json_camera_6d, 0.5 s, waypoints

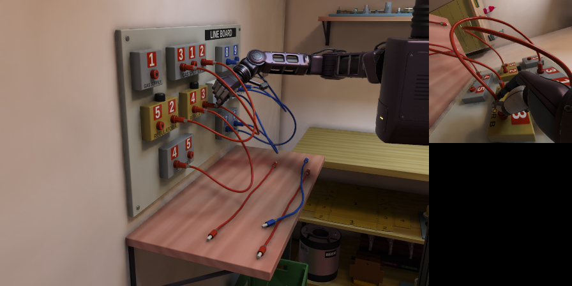R 10 -121 1275, -58 78 22, -33 2 -94, 0, tips 14 32 104, 15 45 105, 5 37 57, -8 34 49, -18 34 45. Base. Camera 547, 0 -95 -30
{"arm": {"position": [0.010, -0.121, 1.275], "rotation": [0.743, 0.622, -0.247, -0.333, 0.024, -0.943], "gripper": 0.000, "thumb": [0.014, 0.032, 0.104], "index": [0.015, 0.045, 0.105], "middle": [0.005, 0.037, 0.057], "ring": [-0.008, 0.034, 0.049], "little": [-0.018, 0.034, 0.045]}, "base": [0.000, 0.000, 0.000]}

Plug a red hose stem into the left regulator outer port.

{"arm": {"position": [0.011, -0.122, 1.274], "rotation": [0.743, 0.622, -0.247, -0.332, 0.023, -0.943], "gripper": 0.012, "thumb": [0.013, 0.021, 0.105], "index": [0.013, 0.057, 0.105], "middle": [0.005, 0.037, 0.062], "ring": [-0.008, 0.034, 0.055], "little": [-0.018, 0.033, 0.050]}, "base": [0.000, 0.000, 0.000]}
